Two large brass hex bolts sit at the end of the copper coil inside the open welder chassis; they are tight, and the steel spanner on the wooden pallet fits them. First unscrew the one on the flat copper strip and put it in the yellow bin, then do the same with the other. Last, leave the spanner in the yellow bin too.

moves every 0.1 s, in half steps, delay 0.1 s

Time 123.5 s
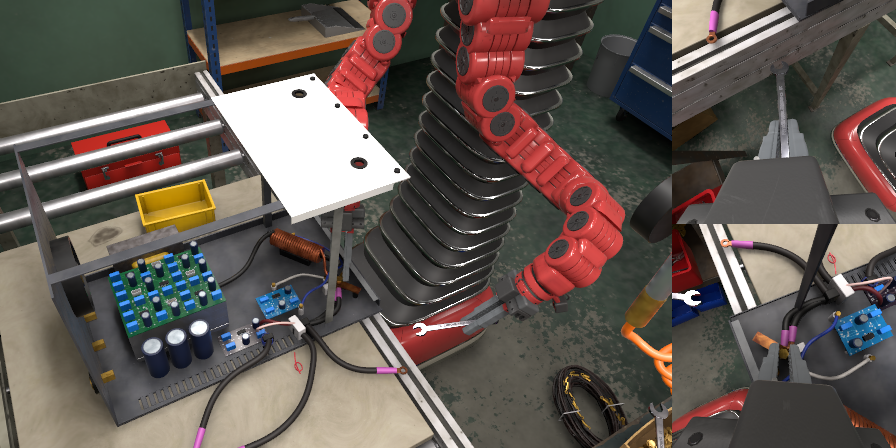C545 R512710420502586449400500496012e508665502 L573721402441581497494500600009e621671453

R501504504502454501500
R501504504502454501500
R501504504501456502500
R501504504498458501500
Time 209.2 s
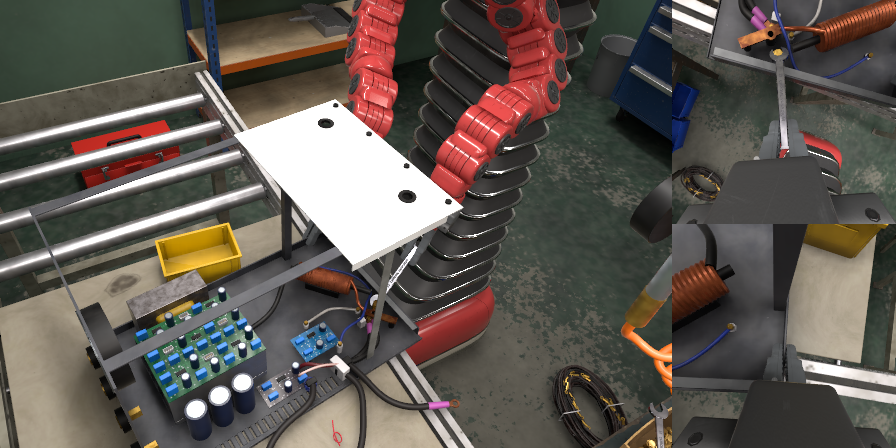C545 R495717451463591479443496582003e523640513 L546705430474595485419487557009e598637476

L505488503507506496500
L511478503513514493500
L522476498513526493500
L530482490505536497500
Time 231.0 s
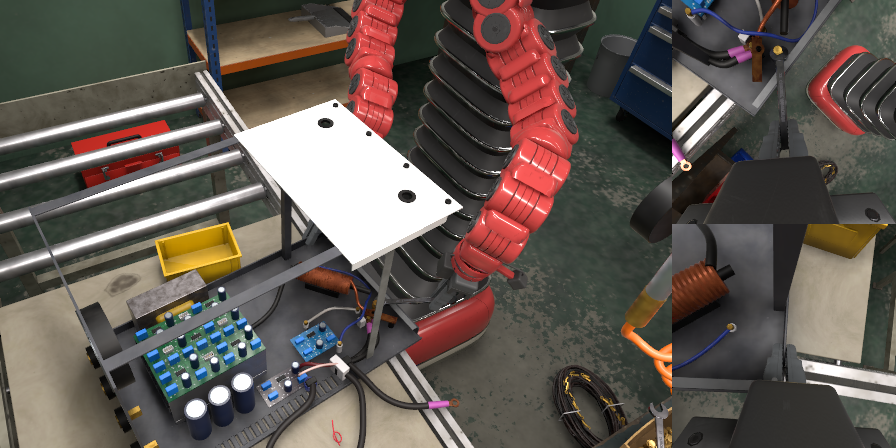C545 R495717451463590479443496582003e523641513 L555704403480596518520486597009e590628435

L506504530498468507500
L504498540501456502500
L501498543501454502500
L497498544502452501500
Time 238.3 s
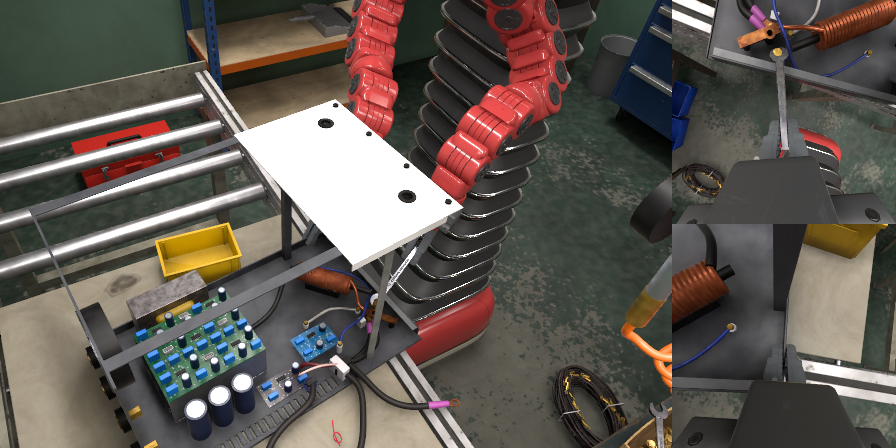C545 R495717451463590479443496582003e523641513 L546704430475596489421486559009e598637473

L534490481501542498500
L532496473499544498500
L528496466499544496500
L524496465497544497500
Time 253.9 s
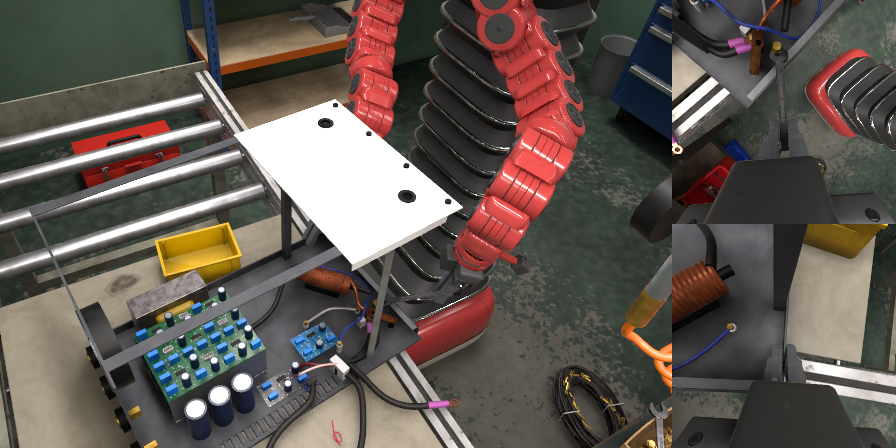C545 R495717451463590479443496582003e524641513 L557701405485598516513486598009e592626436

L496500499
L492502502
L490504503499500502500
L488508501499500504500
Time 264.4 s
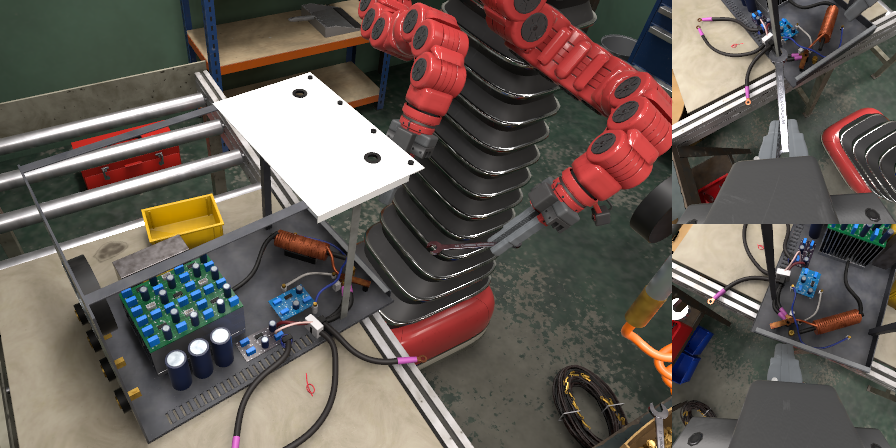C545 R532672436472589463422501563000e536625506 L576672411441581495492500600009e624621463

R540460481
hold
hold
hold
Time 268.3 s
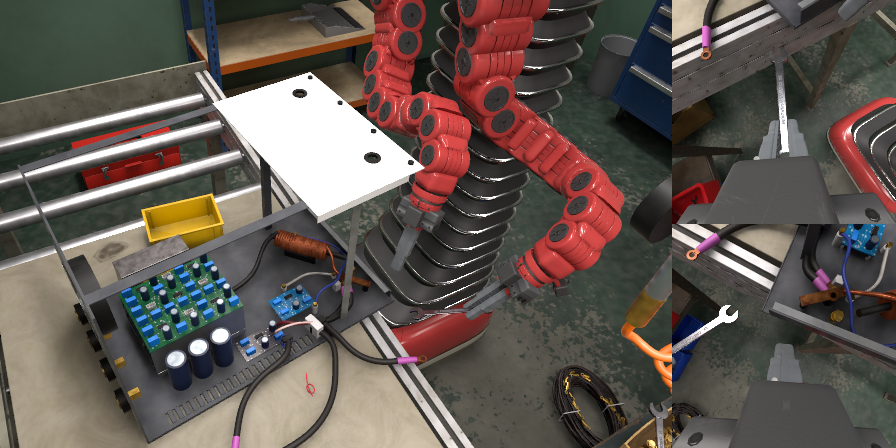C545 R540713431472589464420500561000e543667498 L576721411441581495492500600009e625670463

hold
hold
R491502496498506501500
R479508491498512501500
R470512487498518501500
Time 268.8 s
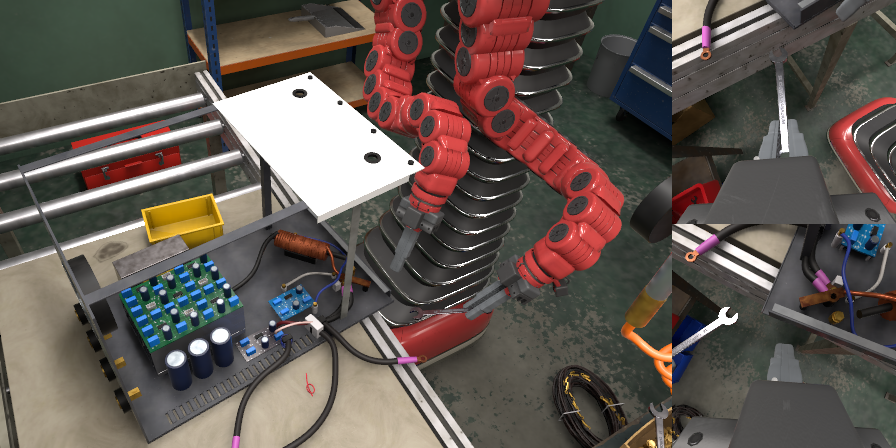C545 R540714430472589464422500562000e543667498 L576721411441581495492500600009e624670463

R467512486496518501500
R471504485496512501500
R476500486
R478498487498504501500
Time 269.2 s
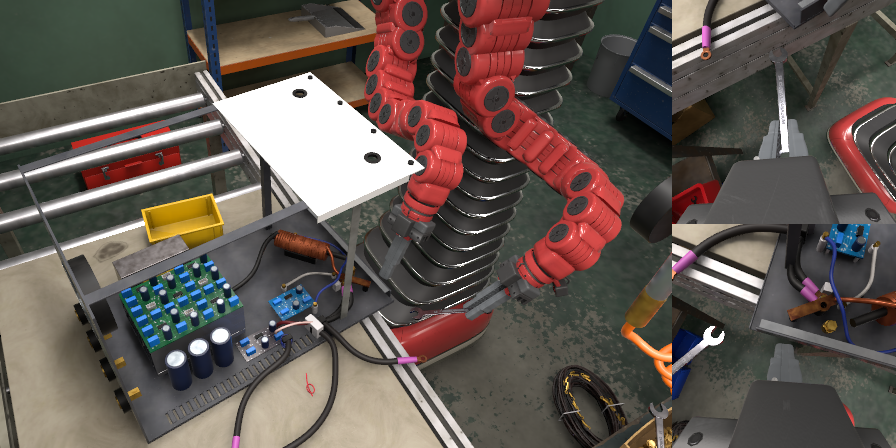C545 R534716427468588466428500569000e543667496 L576721411441581495492500600009e624670463

R479500489
R473500484
R466500482499500502500
R459500480
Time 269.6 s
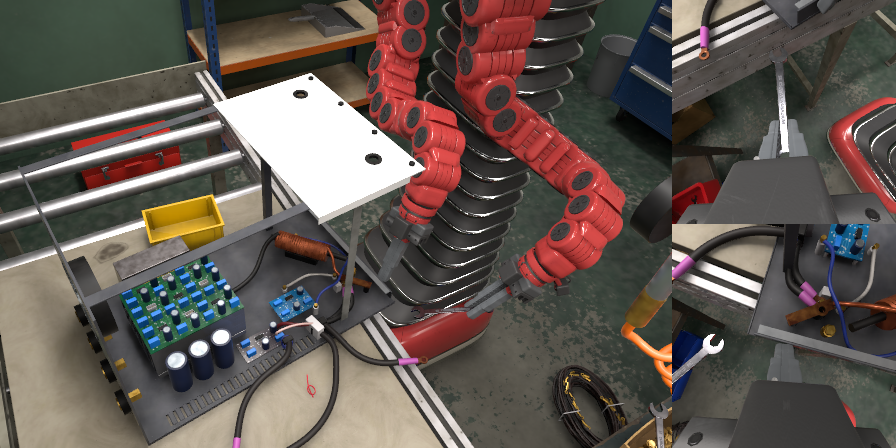C545 R534716426469589467428501569000e542666494 L577721411441580495492501600009e625670463

R496500499500500500510 L496500499
R492500502500502500505 L494500500
hold
R495500505 L499496502
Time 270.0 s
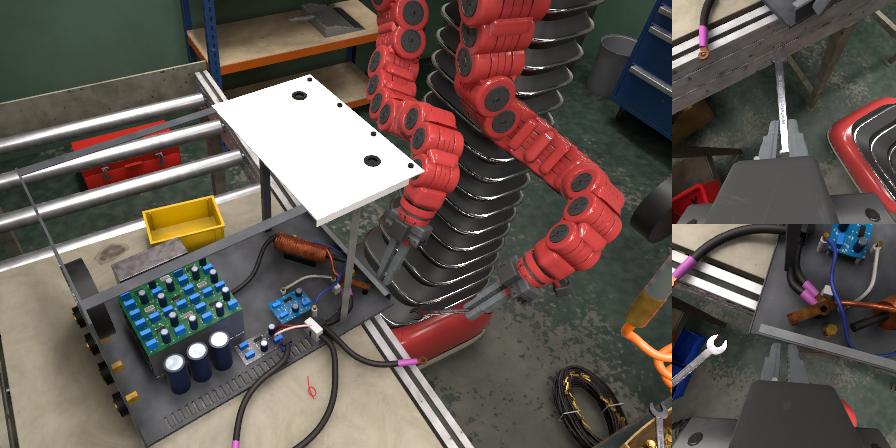C545 R534716425471590468428501569009e542666493 L576721411441581495493500600009e624670463

L502496501
hold
R500500500
L501498502
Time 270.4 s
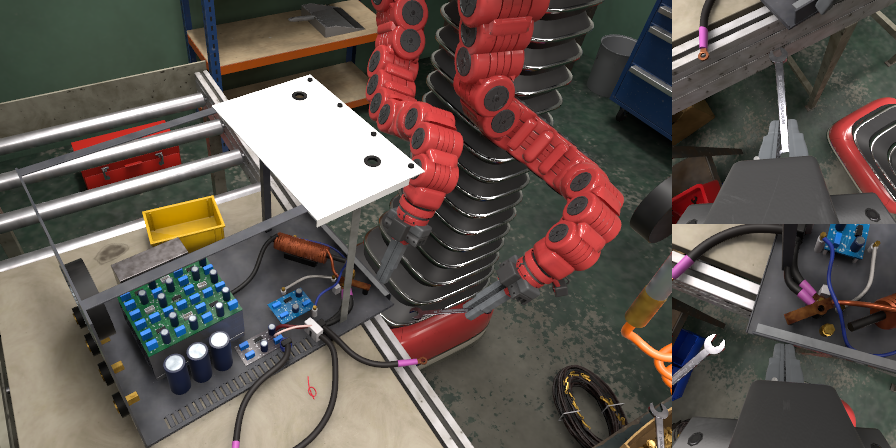C545 R533716425470590468428501569000e542666493 L576721410441581495492500600009e624670462

hold
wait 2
R498498499497500503500
R494498493495502505500 L501496502
R491498490
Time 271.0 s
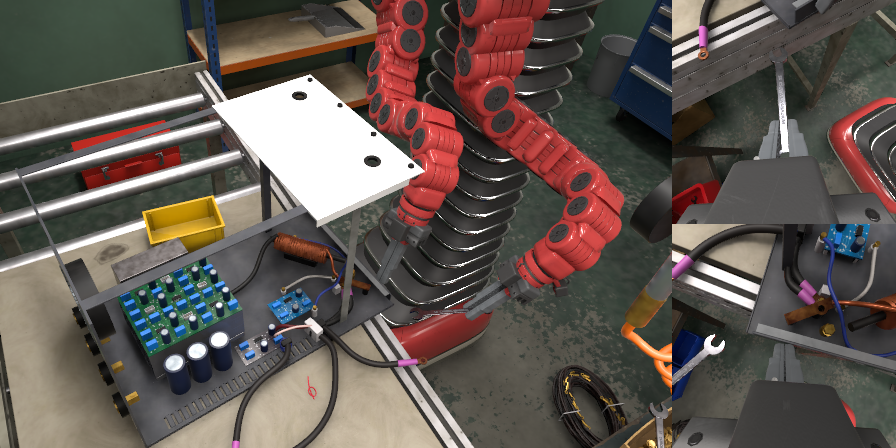C545 R533716425469589467428501569000e542666494 L576721411441581495492500600009e624670463

R487498489499502504500 L501498502
R483498492
R480498495
R478498495
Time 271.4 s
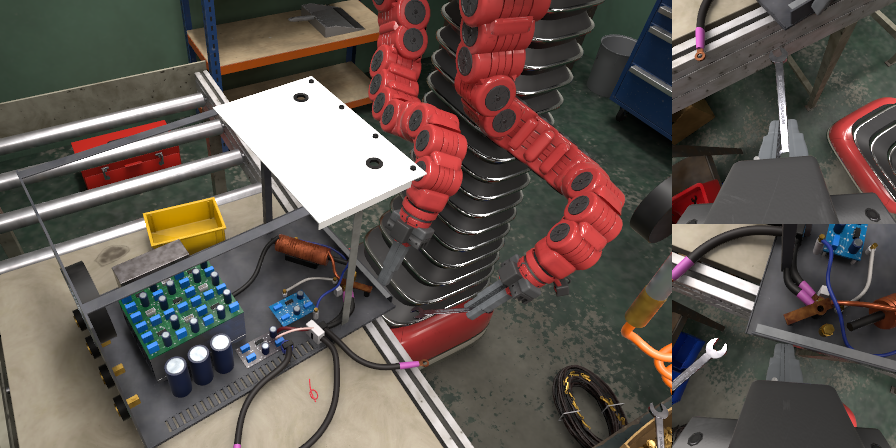C545 R534716424468589467428500570000e544666493 L576721411441581495492500600009e625670463

R476496494 L499496502
hold
R473496493
R471496491
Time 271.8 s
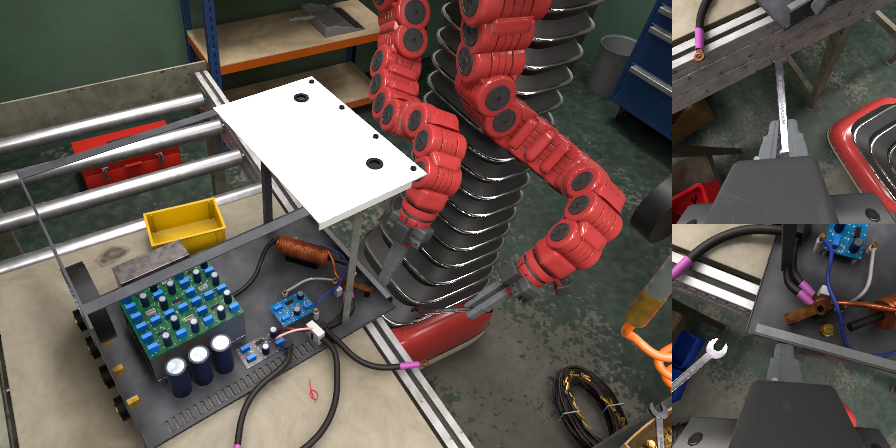C545 R534716423469589467428500569000e543665492 L576721411441580495492501600009e625670463

R469496492
R466496490
R466496488 L496500499
R463496487
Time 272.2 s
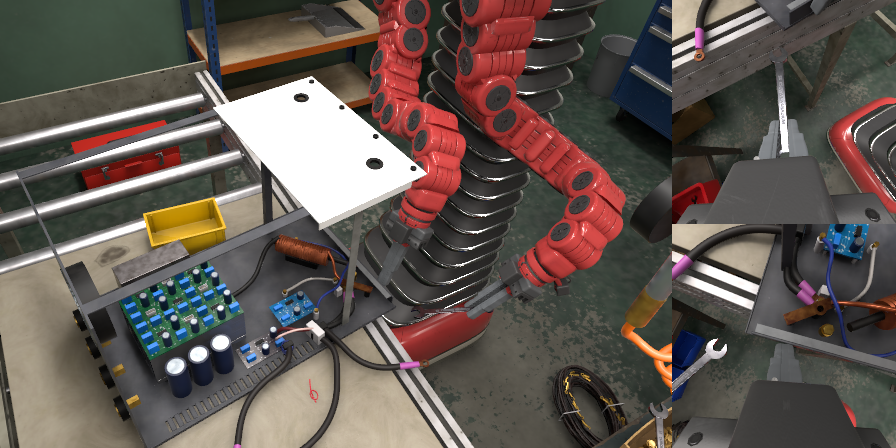C545 R534716424470590468428500569000e543665492 L577721411441580495492501600009e625670463

R496500501500500500500 L496498501
L498498501
hold
hold
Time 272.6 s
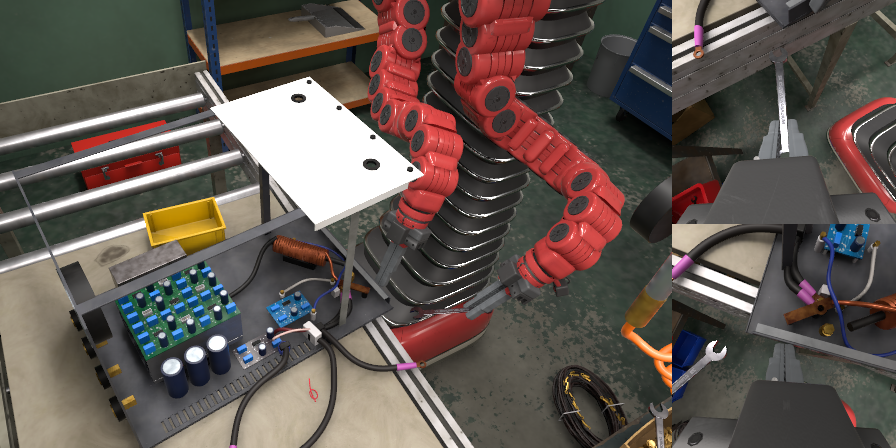C545 R533716423470590468428501569000e542665492 L576721411441581495492500600009e624670463

R502496501 L502496501
R504496501 L503496503
R502498501
hold
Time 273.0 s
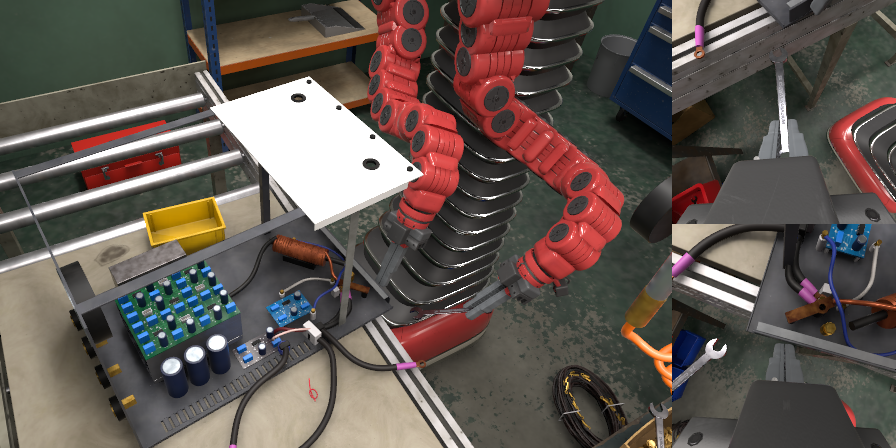C545 R533716423470590468428500569000e543665492 L576721411441581495492500600009e624670463

R499498502
hold
R499496502500500500519
R499484504 L501498502
R498472509500502500500
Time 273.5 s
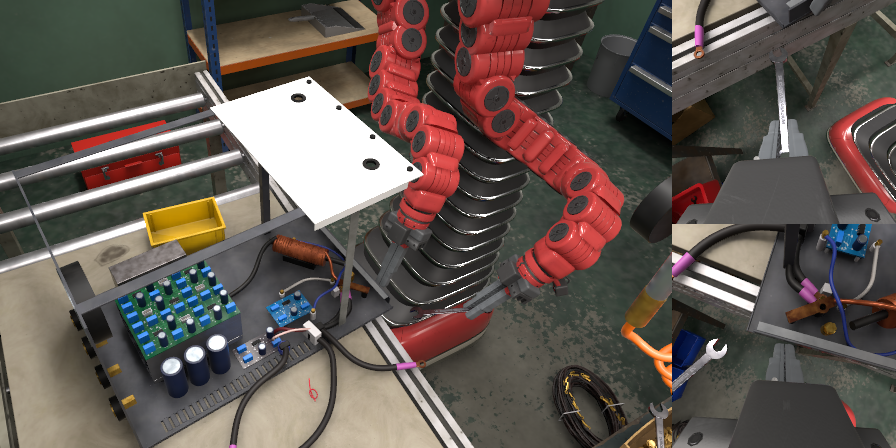C545 R533716423470590468428500569002e543665492 L576721411441581495492500600009e625670463

R492464510500508500500
R485466512498516501500
R472472512499524502500
R460484513499532502500
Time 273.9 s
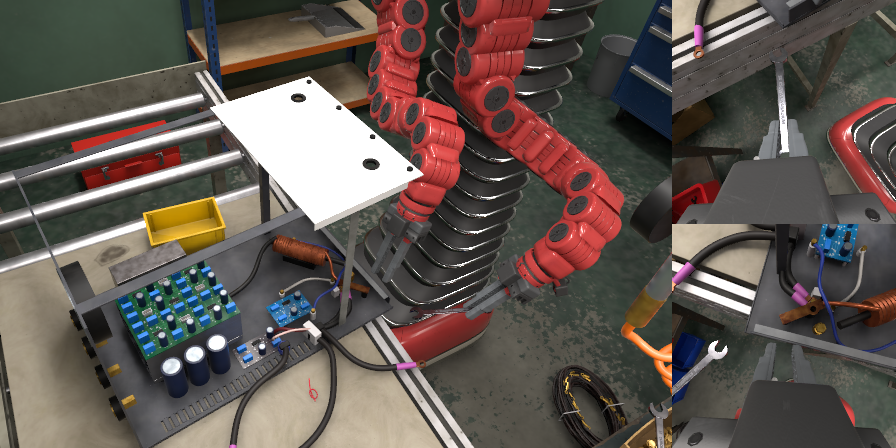C545 R532711425468590469431501572019e542663492 L576721411441581495492500600009e624670463

R454490514501538502500
R452492513499540502500
R458494513499536502500
R464496512499530504500
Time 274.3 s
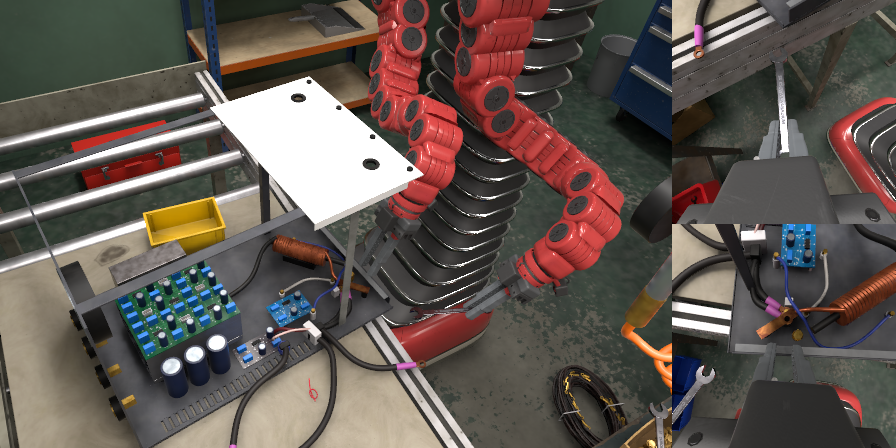C545 R524709426462589476448500585019e542661489 L576721411441581495492500600009e624670463

R478496510501520502500
R489496505
R499496502
hold
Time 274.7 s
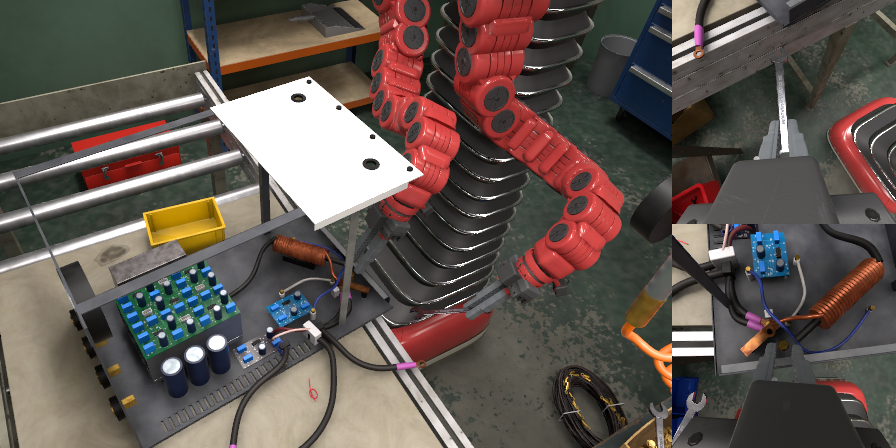C545 R519709428457589482460500592019e542660488 L576721411441581495492500600009e624670463

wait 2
R500498500499510502497
R498498501499520502500
R498500499499532502500
R496502501499538502500
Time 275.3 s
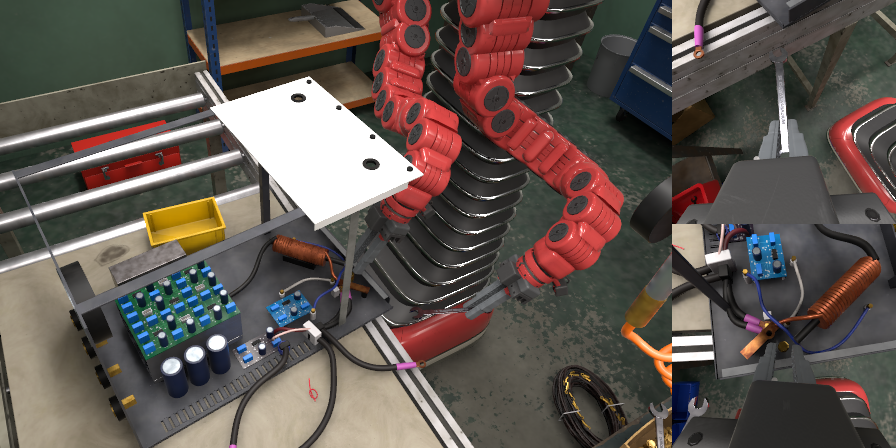C545 R519709427456588484465500594016e544659486 L576721411441581495492500600009e624670463

R498502501499540502500
R498500501499538502500
R494504502499532502500
R494506502498524501500e519464472
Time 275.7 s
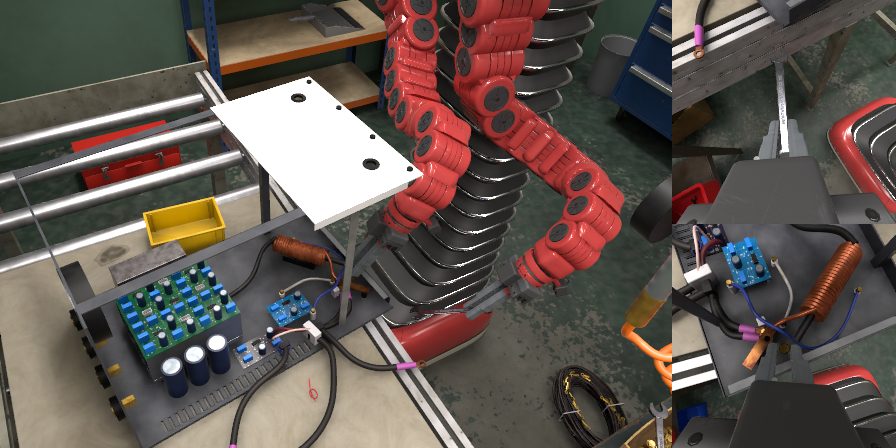C545 R518710427452588495488500599016e549654480 L576721411441581495492500600009e624670463

R495512503498514501500
R495512505e511482493
R495510503e506492498
R495508503e503496497
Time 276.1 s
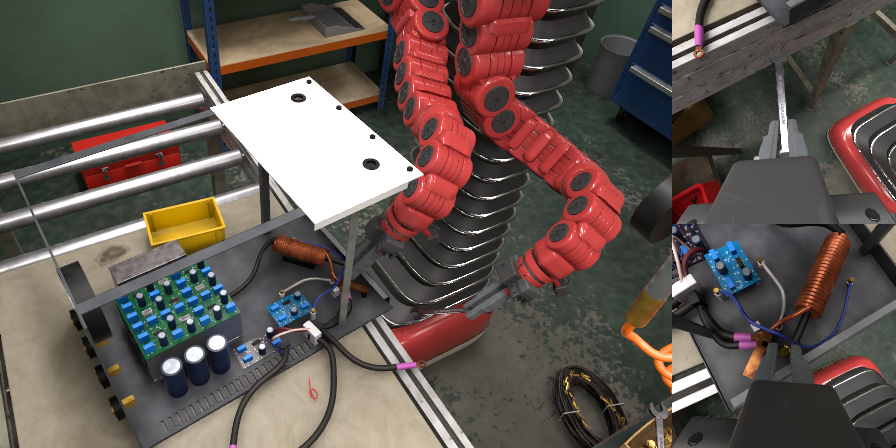C545 R517712427451587500500500600016e552649477 L576721411441581495492500600009e624670463

R497504503e500500500
R497504503500500500500e499502498
Re501500496
hold
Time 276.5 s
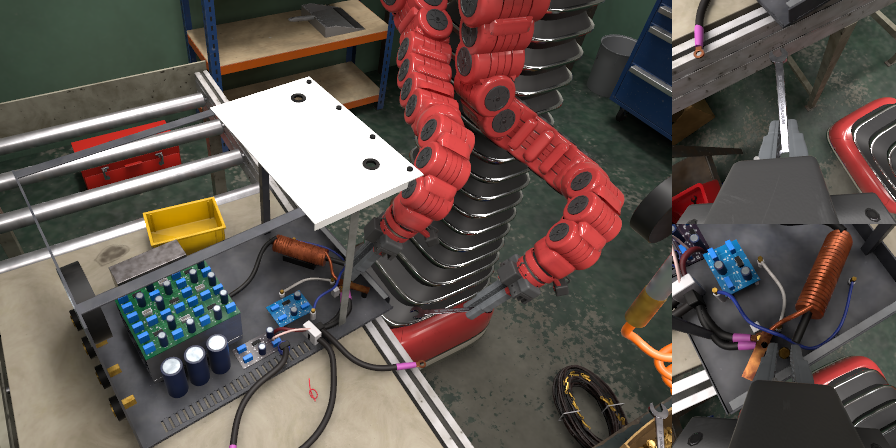C545 R517713427451587499499501600016e552648477 L576721411441581495492500600009e624670463

hold
R499500504502498499500
R501494504502496499503
R501494504500496500500e503498503
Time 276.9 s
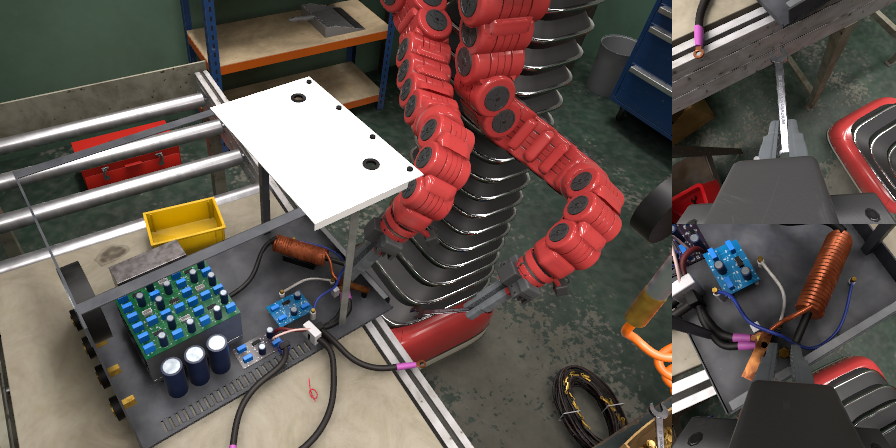C545 R517713427451587499499501600016e552649477 L576721411441581495492500600009e624670463

hold
R501498504500498500500
R499500502
R498504501
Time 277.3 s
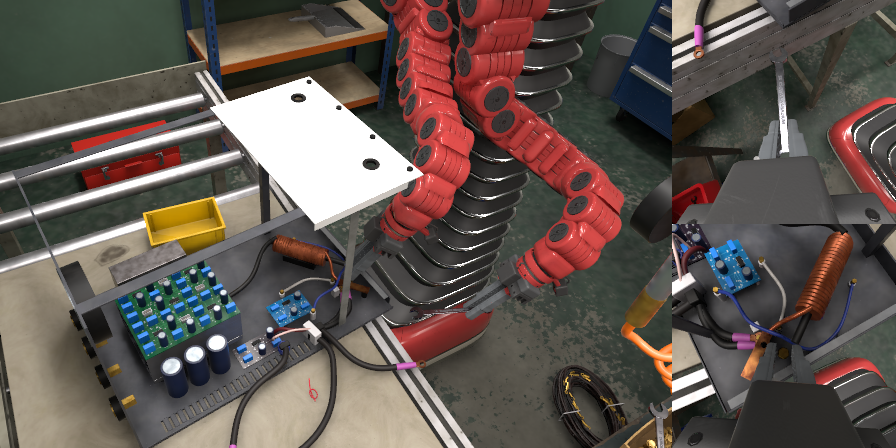C545 R517713427451587498497500600018e552649478 L576721411441581495492500600009e624670463

R496504501
hold
hold
hold
hold
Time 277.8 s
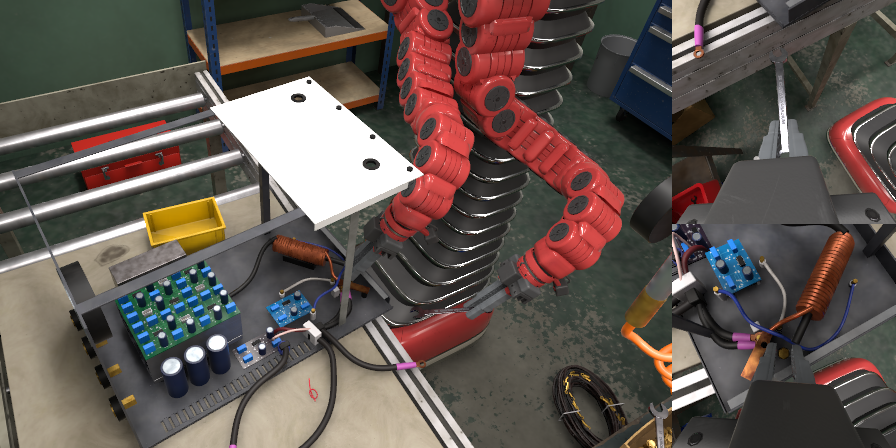C545 R517713427451587498497501600018e552649477 L576721411441581495492500600009e625670463

Re491514498
R497504503e486522502
Re487522497
hold
Re494514493
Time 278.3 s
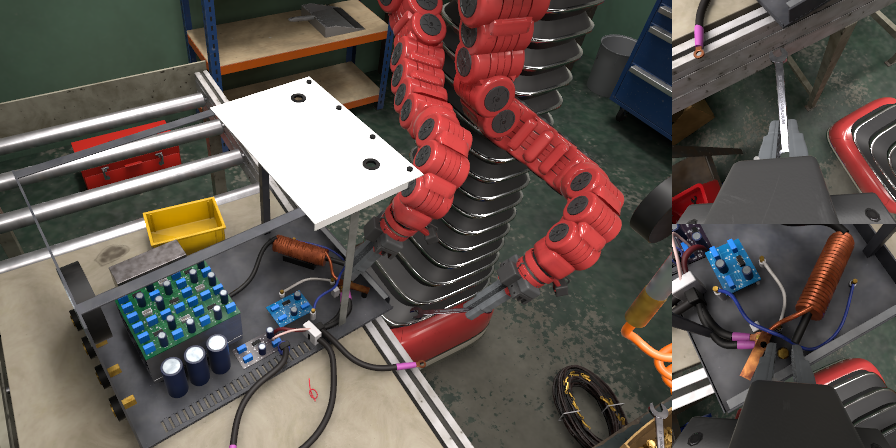C545 R517713427451587498497501600018e550652478 L576721411441581495492500600009e624670463

R497504503
hold
R496504501500500506500
R498502501500496516500
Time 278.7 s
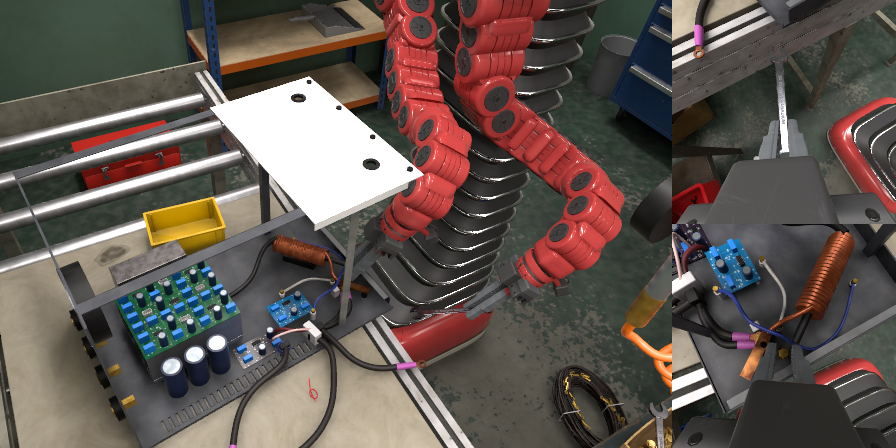C545 R517713427451587498497501600018e550654478 L576721411441581495492500600009e625670463

R498500501498494525500
R498500501499492529500 L500498500
R499498502498494525500
hold
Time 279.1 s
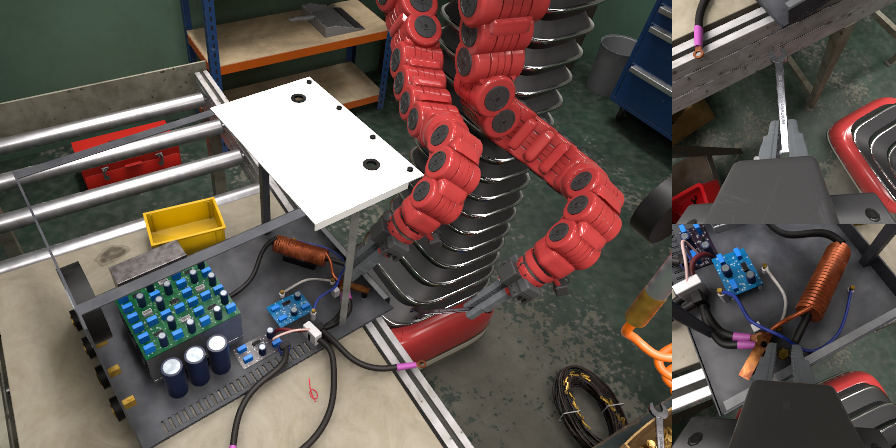C545 R517713427441580496494501600018e556656479 L576721411441581495492500600009e624670463

hold
hold
hold
R500500500e498504494
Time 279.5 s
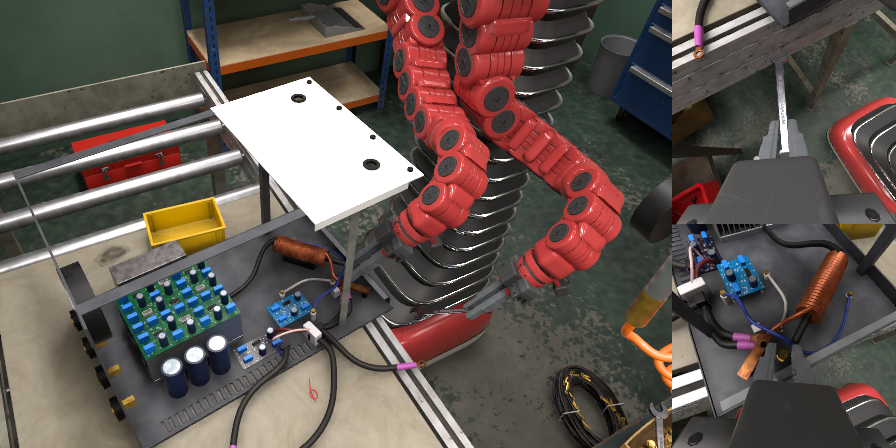C545 R517713427436576495492501600018e558657480 L576721411441581495492500600009e624670463

R500500500500500500482
hold
hold
hold
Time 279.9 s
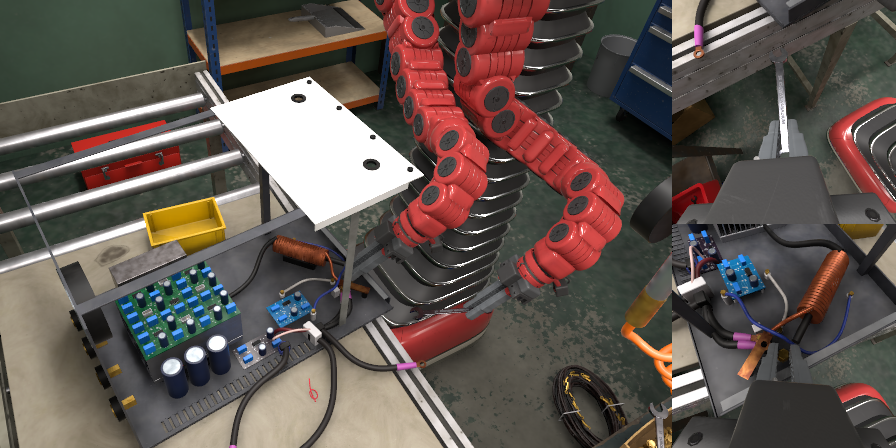C545 R517713427436576495492500600013e558658480 L576721411441581495492500600009e625670463

R501498502500496500500
R501498502500484500500
R501498502500468500500
R500498500500458500500
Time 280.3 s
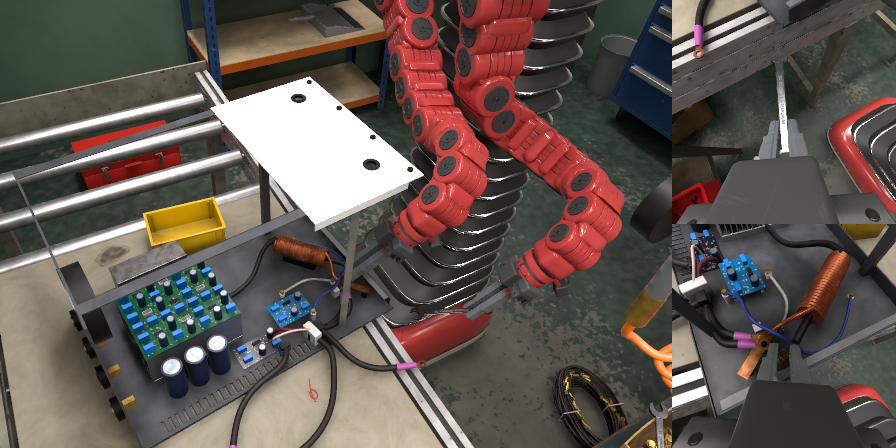C545 R517713427436577493489500599013e558659481 L576721411441581495492500600009e624670463

R496500501501456502500
R494504500501456502500
R500498500500500500500
hold
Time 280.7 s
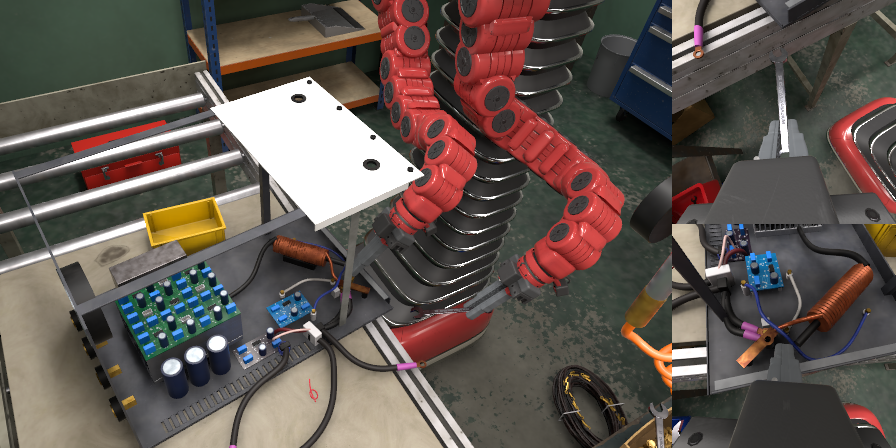C545 R517712426440577476464501593000e553668492 L576721411441581495492500600009e625670463

hold
hold
R501498504
hold
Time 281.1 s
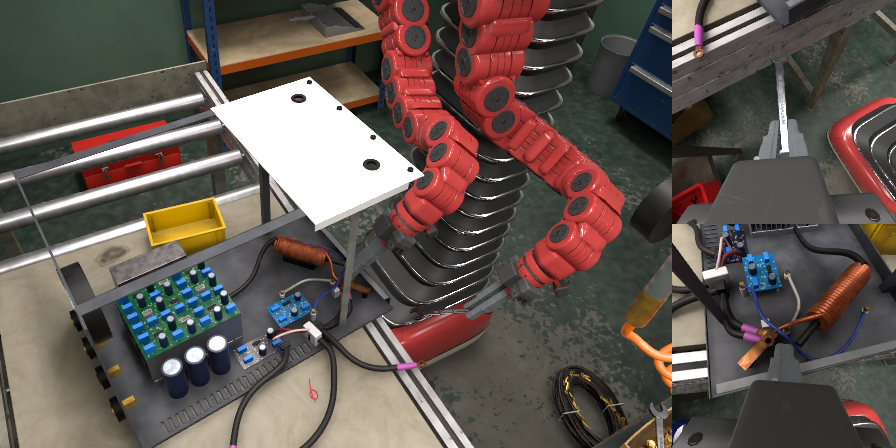C545 R517712426439577480470501595000e555666489 L576721411441581495492500600009e624670463

R499498504500502500500
R497496505501504498518
R497496505503504497500
hold
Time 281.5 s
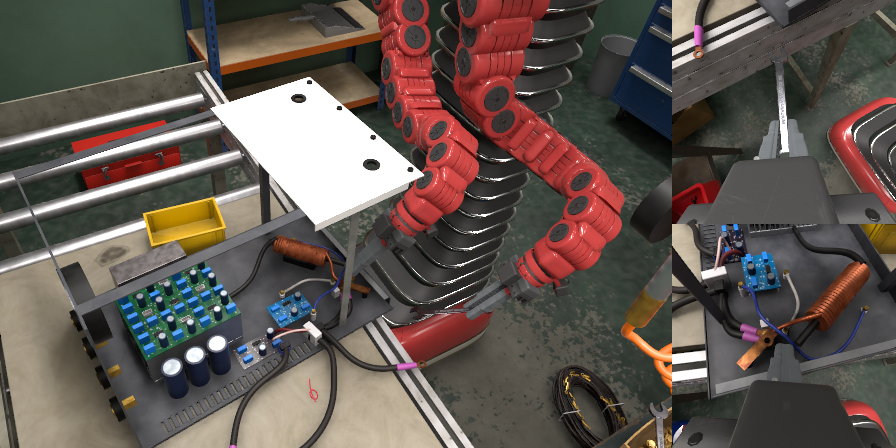C545 R517712426439577481471501596000e555666488 L576721411441581495492500600009e625670463

hold
hold
hold
hold
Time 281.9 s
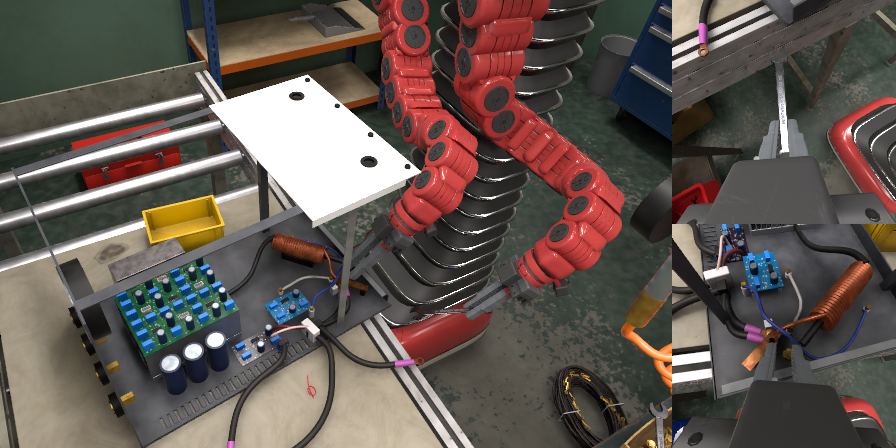C545 R517712427440578482472500596018e554665488 L576721411441581495492500600009e625670463

hold
hold
R502496506498506501500
R501496510499512502500
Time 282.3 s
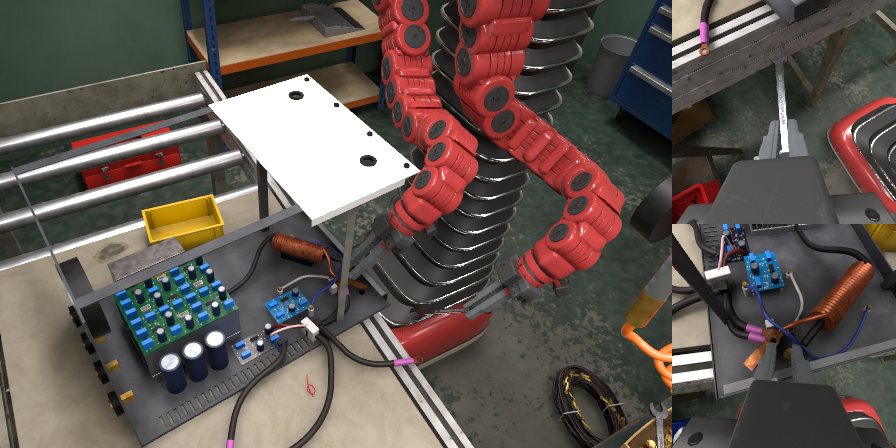C545 R517712427440578482472500596018e554665488 L576721411441581495492500600009e625670463

R502496514499516502500
R504496514499516504500
R500498508499512502500
R497502505
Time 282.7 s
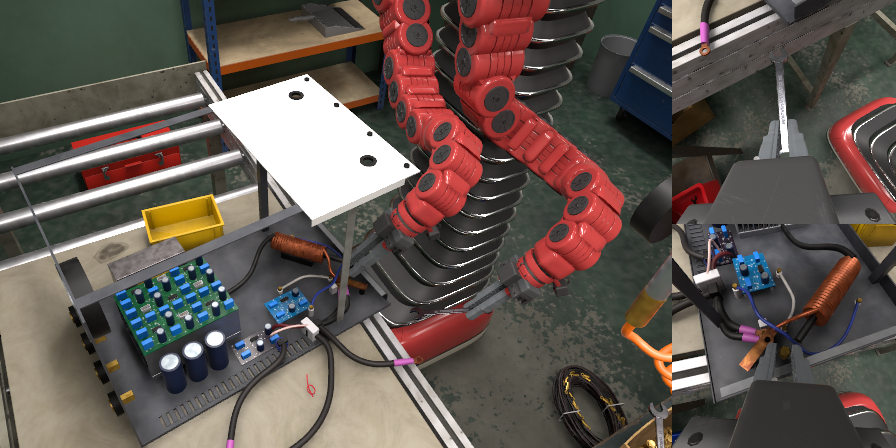C545 R517712429437577487481500598018e556664487 L576721411441581495492500600009e625670463

R492506502
R492506502
hold
R499500502
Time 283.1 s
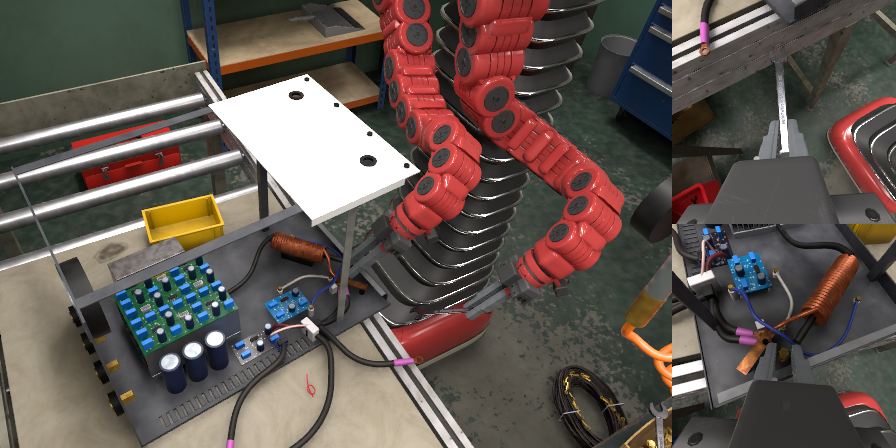C545 R516713429437576488483500598018e556664486 L576721411441581495492500600009e625670463

hold
hold
R498500501
R498500501500500500482
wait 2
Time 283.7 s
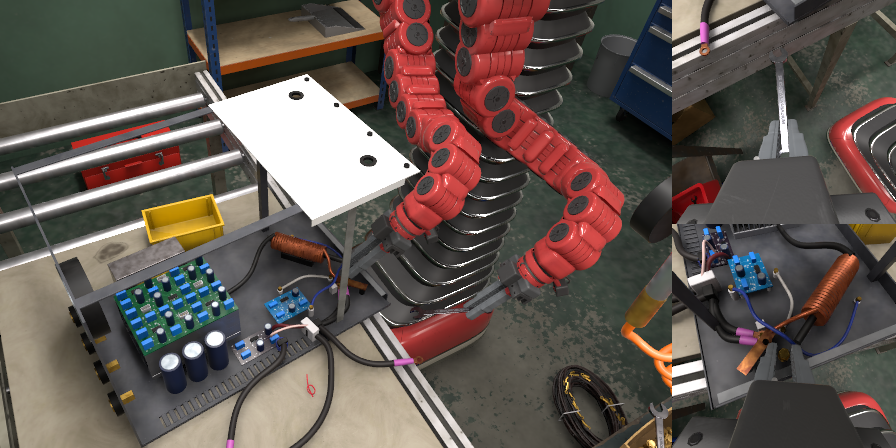C545 R516713429437576488482501598013e556664486 L576721411441581495492500600009e625670463

hold
hold
R498500501500500500500
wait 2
R498500501500494500500
R498500501500486500500
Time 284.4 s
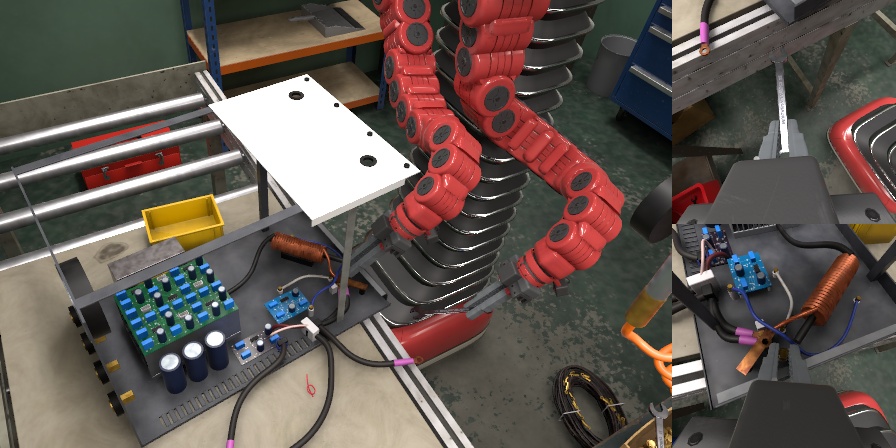C545 R516713429437577489483500598012e556663486 L576721411441581495492500600009e624670463

R498500501500478500500
R498500501500472500500
R498500501501470502500
R498500501501468502500
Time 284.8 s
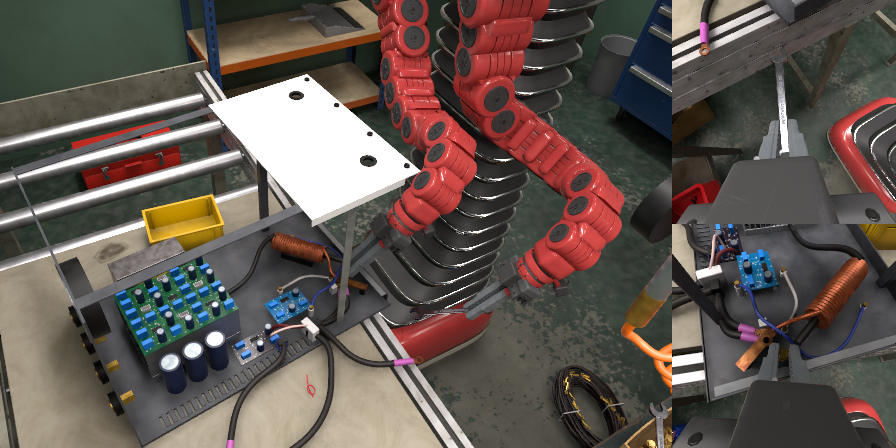C545 R516713429439577481471500596012e554667490 L576721411441581495492500600009e624670463

R498500501501466502500
R498500501501466502500
R500500500500466500500
R500498500501466502500
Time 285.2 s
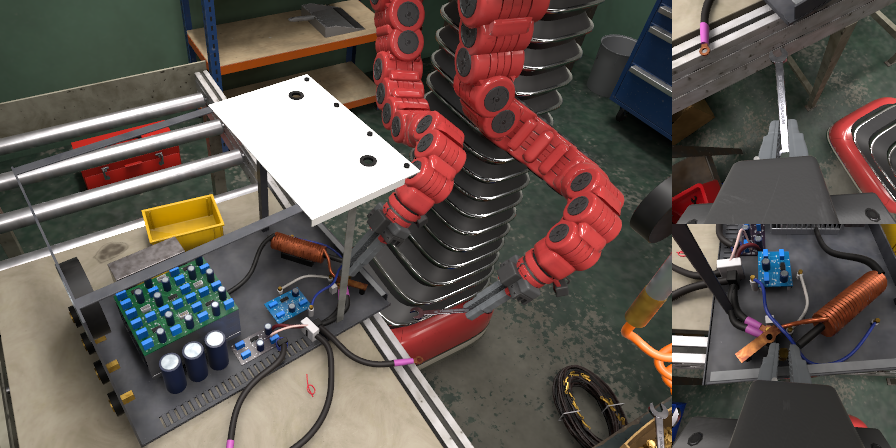C545 R516713428444577469453500588012e550672497 L576721411441581495492500600009e625670463

R499498498500466500500
R499498498500470500500
R499498498500478500500
hold
